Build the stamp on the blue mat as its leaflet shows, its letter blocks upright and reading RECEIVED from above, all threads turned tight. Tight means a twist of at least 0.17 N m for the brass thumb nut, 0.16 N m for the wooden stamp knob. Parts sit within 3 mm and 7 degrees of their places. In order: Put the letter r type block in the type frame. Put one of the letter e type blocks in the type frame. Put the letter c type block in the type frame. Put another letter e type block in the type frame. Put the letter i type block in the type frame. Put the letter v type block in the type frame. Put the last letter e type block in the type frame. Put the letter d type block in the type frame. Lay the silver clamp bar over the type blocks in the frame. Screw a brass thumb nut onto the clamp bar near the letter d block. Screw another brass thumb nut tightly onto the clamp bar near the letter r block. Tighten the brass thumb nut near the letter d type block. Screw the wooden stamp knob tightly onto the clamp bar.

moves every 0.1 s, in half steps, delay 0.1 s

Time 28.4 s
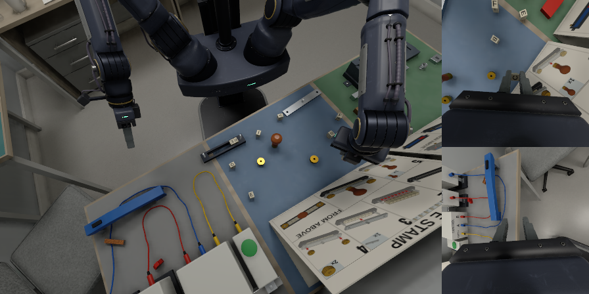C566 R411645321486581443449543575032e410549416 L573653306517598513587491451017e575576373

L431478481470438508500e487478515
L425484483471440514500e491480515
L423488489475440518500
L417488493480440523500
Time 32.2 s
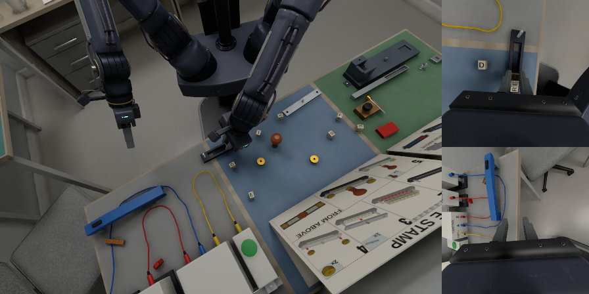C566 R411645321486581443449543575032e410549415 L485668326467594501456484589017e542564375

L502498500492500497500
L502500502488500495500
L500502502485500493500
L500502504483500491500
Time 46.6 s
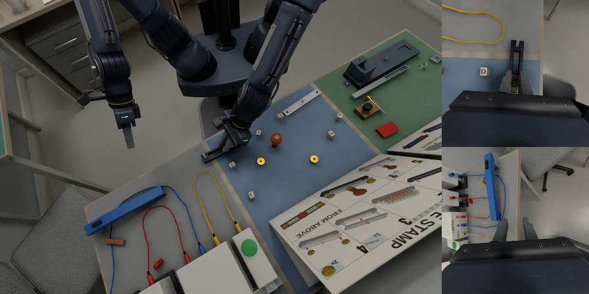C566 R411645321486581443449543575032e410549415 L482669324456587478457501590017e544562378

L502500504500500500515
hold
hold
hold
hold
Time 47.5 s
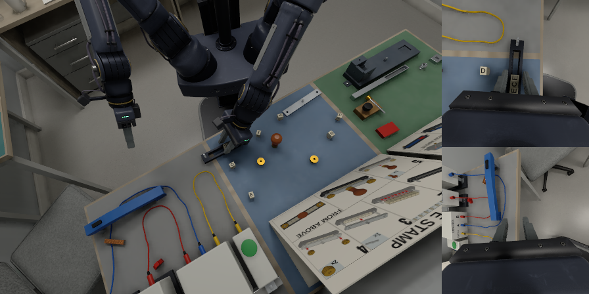C566 R413645322487582444451544575032e409550416 L483667324456587478457501590032e545561379

R586502532508516465500 L532440506498492506500e543476539
R613502539511520455500 L565438508499486510500
R627502534509520451500 L591448508501482512500
R632506525505518454500 L605460507501482512500
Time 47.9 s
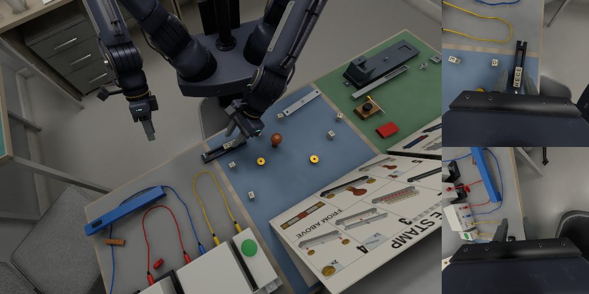C566 R432646328503586449473549583032e408550418 L492656325453584474450499587032e553557387

R630508519505518458500 L611470505500482506500
R631508517507516459500 L616474502502482498500
R629508517513516461500 L616478498505482492500
R630510519517514461500 L618486494505480488500
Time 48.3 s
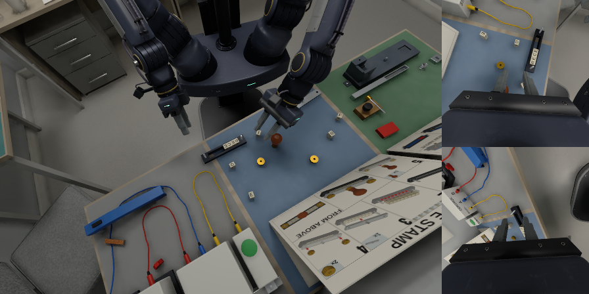C566 R463648332525585453503548588032e414548408 L520649325456584468437497578032e568553402

R629512517524514464500 L620496492505478490500
R627516516528514472500 L618506494508476493500
R631520513529514478500 L618514496512476499500
R627524510529512482500 L606518499514480505500
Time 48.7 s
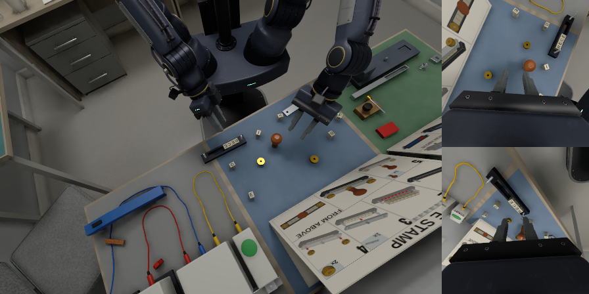C566 R488651334538586464520530593032e424547398 L543650323465588466426497567032e570552406

R617526506529512486500 L580518501513486507500
R604530503529514486500 L556514500508490505500
R576530503523512486500 L526506502502494502500
R546526501519510489500 L506500504
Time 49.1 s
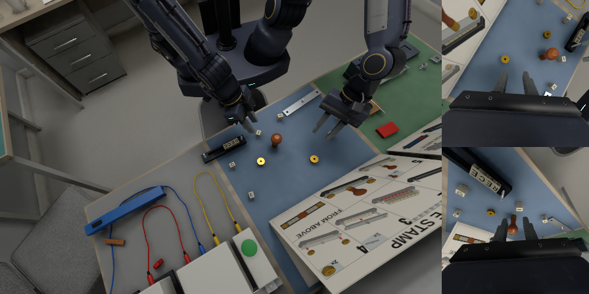C566 R511657335544587479531508595032e440549382 L559653323464588470420488559032e574555404

R520514501512506493500
R506506502
hold
hold
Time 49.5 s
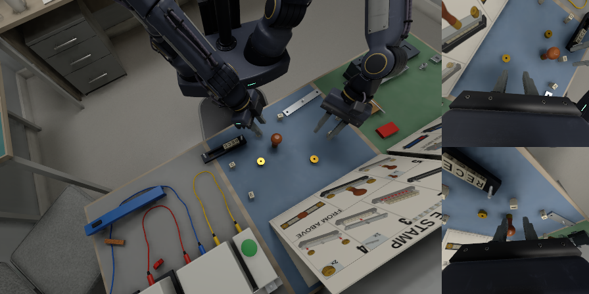C566 R516660335546587483535500594032e444552376 L559653323465588469420489559032e574555404

hold
hold
hold
R496498500 L496498500
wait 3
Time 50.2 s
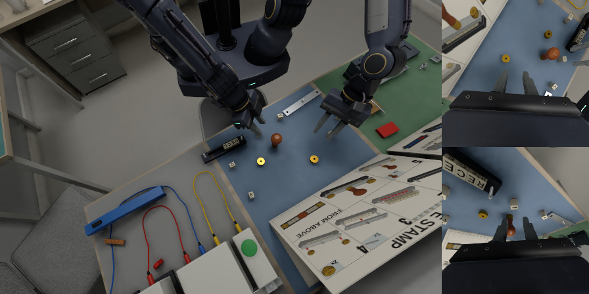C566 R515660335546587483535500594032e443552375 L558653323465588469420488559032e574555404

R498518502
R498536502498502498500
R498544500
R498536500
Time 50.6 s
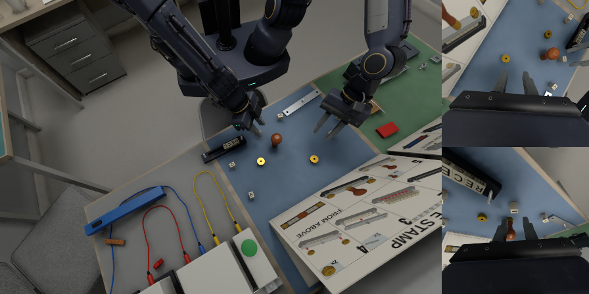C566 R515664335547587482535500594032e445554373 L558653323465588469420489559032e574555404

R498522502
hold
hold
hold
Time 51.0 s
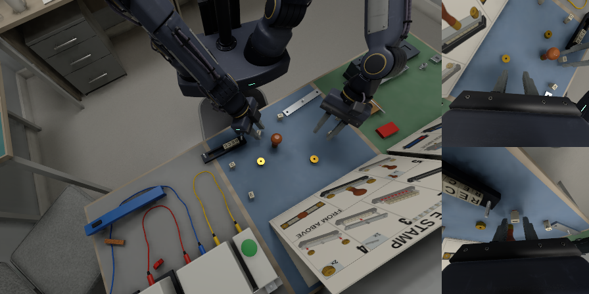C566 R515670335547587482536500593032e447556369 L558653323465588469420489559032e574555404

hold
R500498500500500500478
hold
hold
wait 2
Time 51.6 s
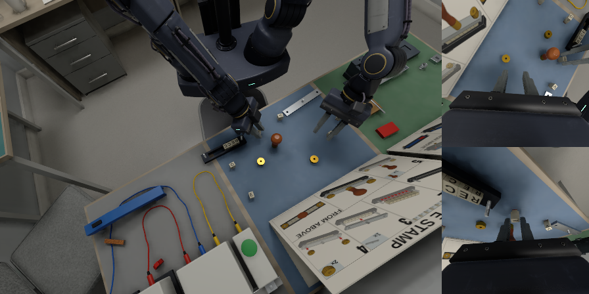C566 R515669335547587482536500593017e447556369 L558653323465588469420489559032e574555404

hold
R498486502
R498464502500502500500
R494450502504514496500
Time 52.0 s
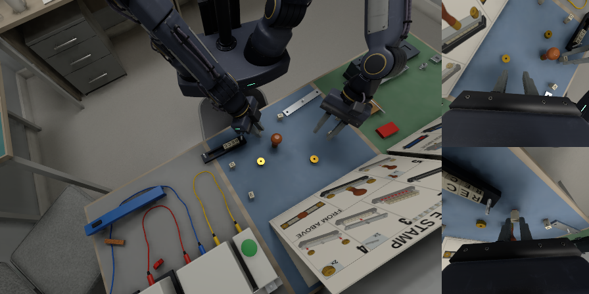C566 R515666335547587482536500593017e446554372 L558653323465588469420488559032e574555404

R490450507511536485500
R487462511514550475500
R483480513512550465500
R479496515511550461500
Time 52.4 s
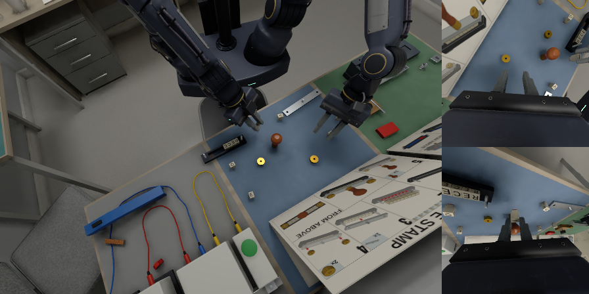C566 R513658337554580473562484577017e438551378 L559653323465588469420488559032e574555404

R473506518512552465500e433528458
R473514518512556475500e468522468 Le506502500
R471520518513562489500e517504489
R469520514512564501500e553488511
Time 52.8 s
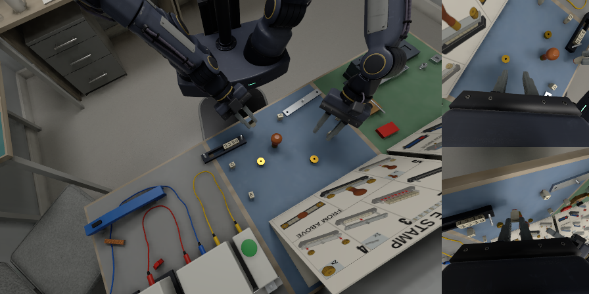C566 R508661340556572459581465548017e429555372 L558653323465588469420488559032e575555404

R462514507509564509500e562482522
R454506497507564510500
R447494484506566506500
R444484472508564501500
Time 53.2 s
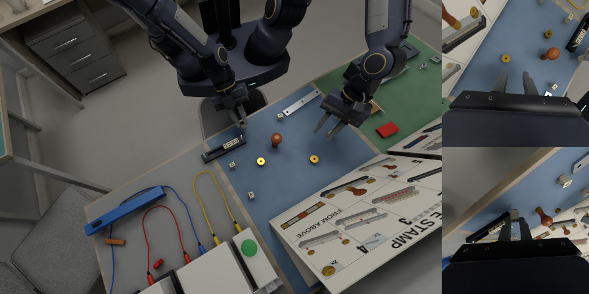C566 R499663341528577443594467502017e439552376 L558653323465588469420489559032e575555404

R441478462512564499500
R445478456514564499500
R451480457518562505500
R457486459521564509500
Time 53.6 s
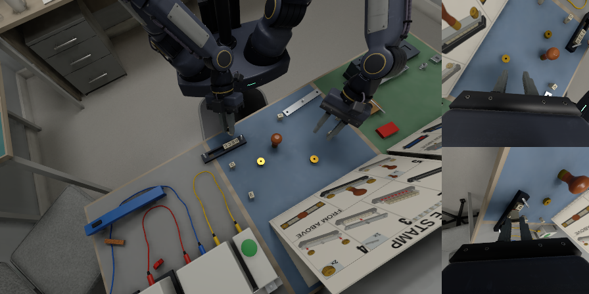C566 R487659332500582443584469456017e439550380 L558653323465588469420489559032e575555404

R463492462521564513500
R470502470513560513500
R476512478505558514500
R483524485499546510500
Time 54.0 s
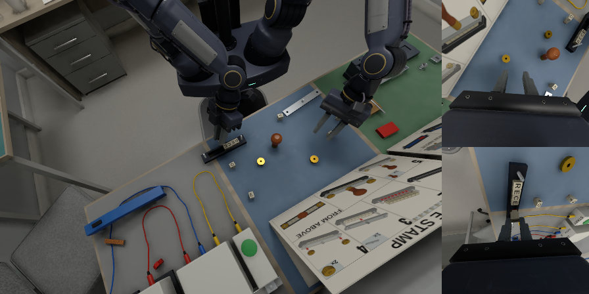C566 R479658324470587462556483419017e443553373 L558653323465588469420489559032e575555404

R494534494496524504500
R496528500
R498512502
R498502502500500500500
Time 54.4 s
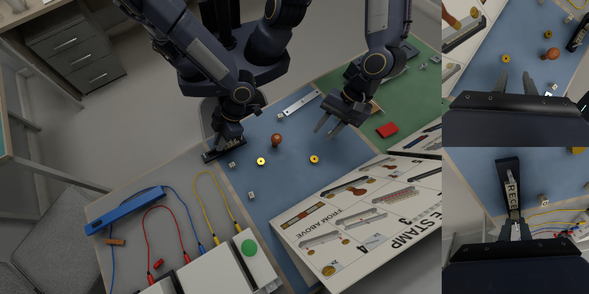C566 R478664323461586466543484411017e452558367 L558653323465588469420489559032e575555404

hold
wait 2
R502500502
R506500502
R506504502
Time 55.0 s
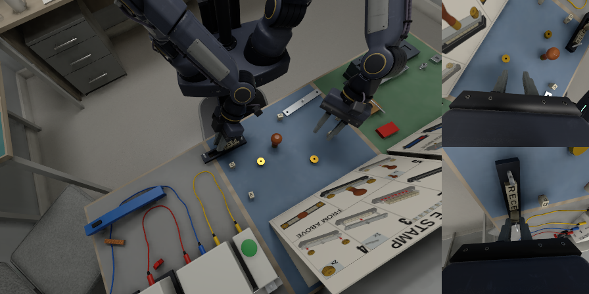C566 R479664323461586466542484411017e452558367 L558653323465588469420489559032e575555404

R502508502
R498510502
R498510502
R498506502
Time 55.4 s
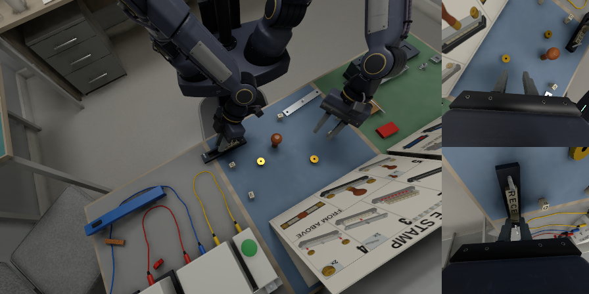C566 R479666323461586466543484411017e454559366 L558653323465588469420489559032e575555404

R498502502498502500500
R496500504500502500500
R496500504502500500500
R498500502506500504500
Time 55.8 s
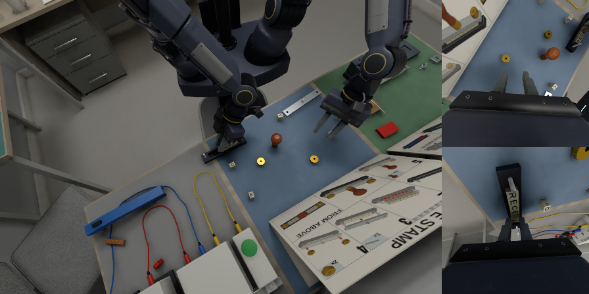C566 R479667323461586466542484411017e454559366 L558653323465588469420488559032e575555404

R498502502513500507500
R500502500516500507500
R500502500516500507500
R500504500512500505500
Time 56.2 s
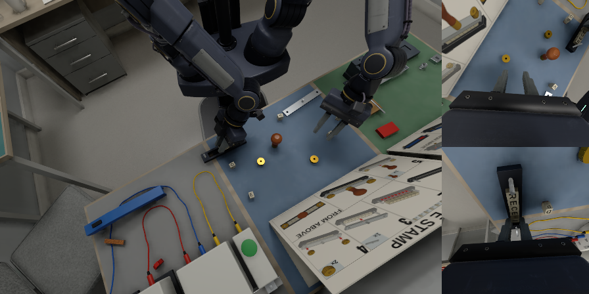C566 R479668323457587475542495410017e455561363 L558653323465588469420489559032e575555404

R502506500
R502506502
R502504502
R500504502
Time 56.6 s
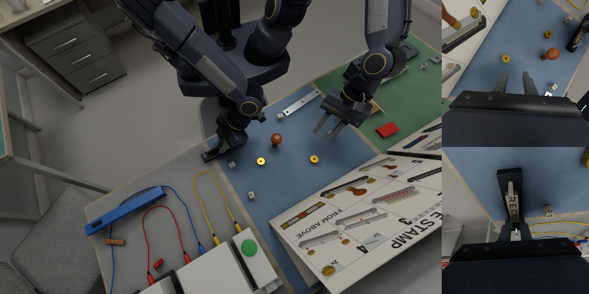C566 R480669323455587478542499409017e456563361 L558653323465588469420489559032e575555404

R500502502
hold
hold
R500500502500500500515
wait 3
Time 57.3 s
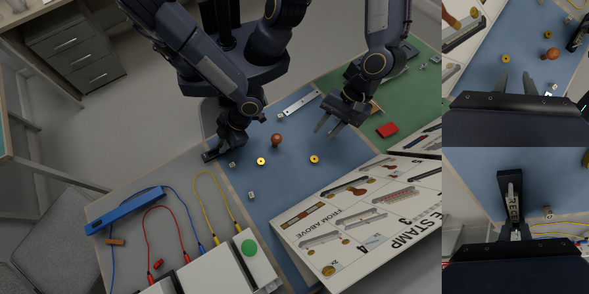C566 R480669323455587478542499409017e457563361 L558653323465588469420489559032e575555404

hold
hold
R498486502
R498466502
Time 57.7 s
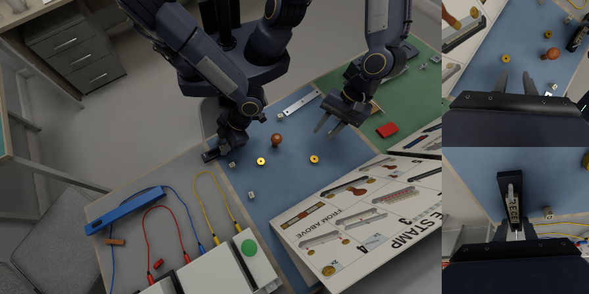C566 R480670323455587478542499409032e457563361 L558653323465588469420488559032e575555404

R506444506500490498500
R517428513500474494500
R536434530497458492500
R559460546495448492500
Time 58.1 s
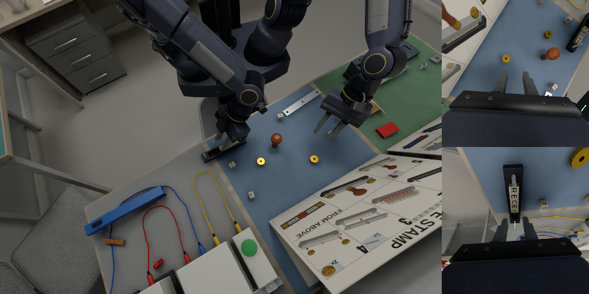C566 R483657325461588472554497416032e449556369 L558653323465588469420488559032e575555404

R578478555496440496500
R590484560496438498500
R592488556494438500500
R596488550492438503500
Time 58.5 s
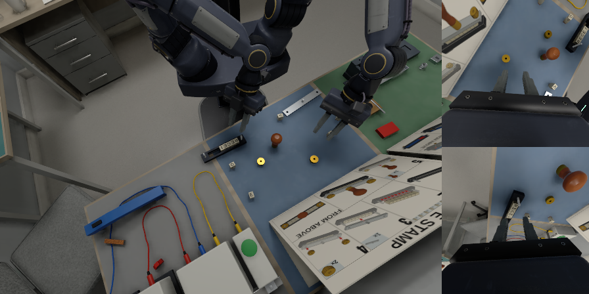C566 R498652335477588458582494442032e451553374 L558653323465588469420488559032e575555404

R595492540488440503500
R601498537484440503500
R594512534484444505500
R588526532484446507500
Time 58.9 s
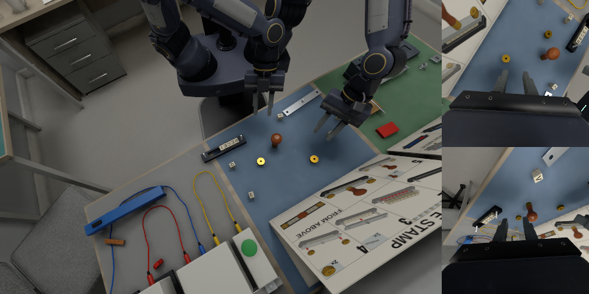C566 R519651344497583444599493485032e459553377 L558653323465588469420489559032e575555404

R566536524486454507500
R537540514488468507500
R512530505492482503500
R502512502498492500500
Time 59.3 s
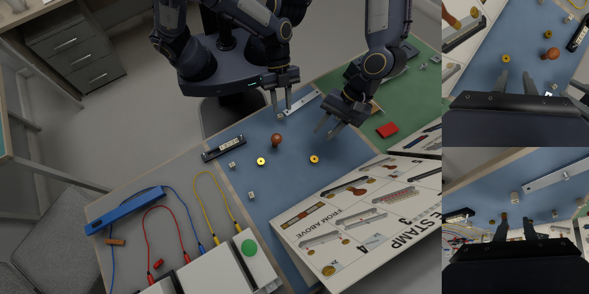C566 R534658349512577438598500519032e472558376 L559653323465588469420488559032e575555404

hold
hold
hold
hold
R496518500
